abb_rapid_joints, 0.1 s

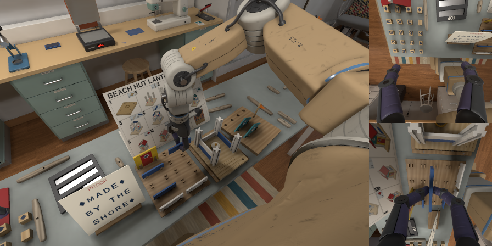R joints 99 32 -123 102 -61 2 -18, 377 -263 144, -1 1 -100, -100 7 1, 0, tips 0 -8 145, 0 8 146. L joints 121 32 -101 115 -83 26 -97, 345 222 345, 0 0 -100, 0 -100 0, 126, tips 0 75 146, 0 -74 147. Torso joints 605. Base. Head -38 48. Camera 78 -49 677, 52 -41 -75, -62 -79 0
T_ROB_R: MoveAbsJ [98.9,31.8,-122.7,101.9,-60.8,2.0,-17.6], vmax, fine, tool0;
T_ROB_R: g_MoveTo 0.0;
T_ROB_R: Set_thumb [0.0,-8.1,145.0];
T_ROB_R: Set_index [0.0,8.5,145.9];
T_ROB_L: MoveAbsJ [121.3,31.5,-101.4,115.4,-83.4,25.5,-97.3], vmax, fine, tool0;
T_ROB_L: g_MoveTo 126.1;
T_ROB_L: Set_thumb [0.0,74.5,146.0];
T_ROB_L: Set_index [0.0,-74.0,146.6];
Set_torso [605.0];
Set_base [0.0,0.0,0.0];
Set_head [-38.1,48.1];

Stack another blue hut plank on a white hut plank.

T_ROB_R: MoveAbsJ [102.8,38.7,-124.3,100.2,-63.2,6.2,-25.7], vmax, fine, tool0;
T_ROB_R: Set_thumb [0.0,6.7,137.2];
T_ROB_R: Set_index [0.0,-15.1,133.2];
T_ROB_L: MoveAbsJ [121.2,31.5,-101.5,115.4,-83.4,25.5,-97.3], vmax, fine, tool0;
Set_base [-0.1,0.2,0.0];
